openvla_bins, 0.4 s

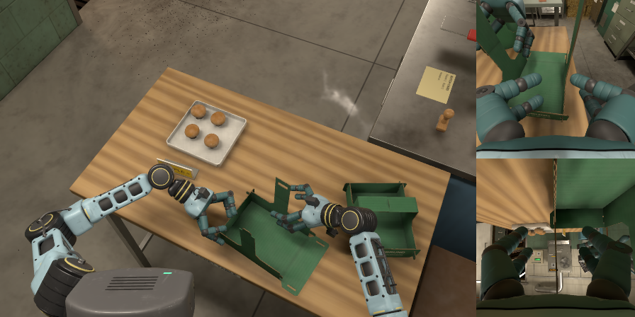R 133 127 1154, -66 -8 74, -57 70 -43, 78, tips 19 -48 131, 19 46 130, -19 47 131, -19 -46 130. L -20 174 1121, 80 58 11, -49 75 -44, 35, tips 19 26 112, 19 -25 113, -19 -26 114, -19 48 133. Base. Camera 1159, -3 -53 -85

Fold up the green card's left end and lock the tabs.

142 144 107 92 124 171 181 128 128 128 128 128 128 128 128 128 128 128 128 140 148 118 128 146 136 85 128 128 128 128 128 128 128 128 128 128 114 116 128 128 128
